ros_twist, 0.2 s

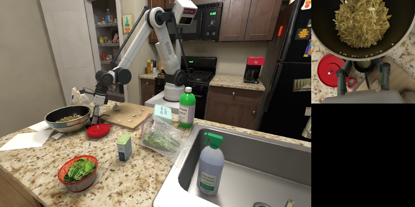R -235 -604 951, -23 -26 -94, -74 67 0, 73. Base. Camera 431 -1103 1344, -43 82 -37, 89 46 -1

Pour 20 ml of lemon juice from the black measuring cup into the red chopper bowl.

twist: {linear: {x: 0.000, y: 0.000, z: 0.000}, angular: {x: 0.00, y: 0.00, z: 0.00}}
gripper: {position: 0.048}
cmd_vel: {linear: {x: 0.000, y: 0.000}, angular: {z: 0.00}}
